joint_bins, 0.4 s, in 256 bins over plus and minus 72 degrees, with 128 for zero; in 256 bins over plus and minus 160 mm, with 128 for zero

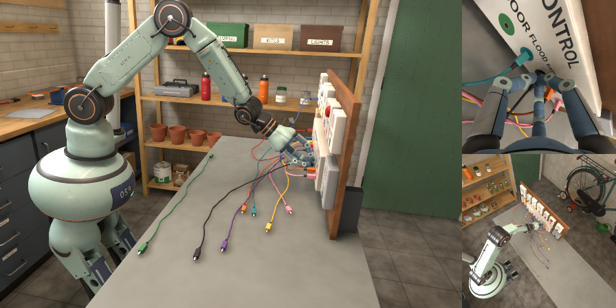R joints -12 35 104 33 -22 36, 675 101 102, 81 -2 -58, 27 -87 41, 4, tips 0 -12 145, 3 1 144, -12 7 146. Torso joints 291. Base. Camera 621 -855 477, -19 91 -36, 98 22 3

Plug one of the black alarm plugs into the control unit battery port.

128 128 127 128 128 128 0 128 129 127 127 127 127 129 128 127 128 128 128 128
